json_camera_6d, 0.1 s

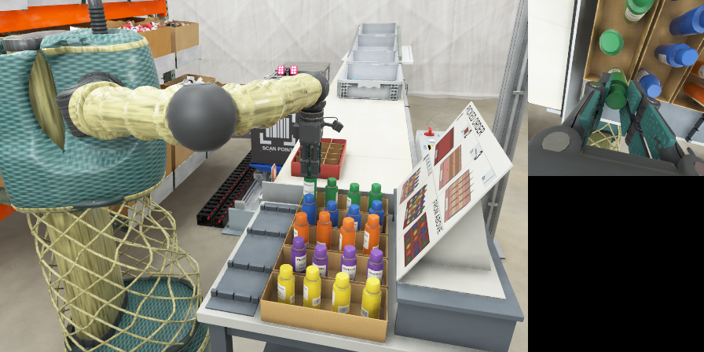R 133 -21 1185, 3 91 42, -26 41 -87, 23. Base. Camera 631, -2 -91 -41
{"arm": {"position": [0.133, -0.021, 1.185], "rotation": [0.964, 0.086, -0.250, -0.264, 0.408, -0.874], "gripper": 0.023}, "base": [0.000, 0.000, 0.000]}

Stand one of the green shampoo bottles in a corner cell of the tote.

{"arm": {"position": [0.134, -0.058, 1.170], "rotation": [0.964, 0.088, -0.250, -0.264, 0.406, -0.875], "gripper": 0.000}, "base": [0.000, 0.000, 0.000]}
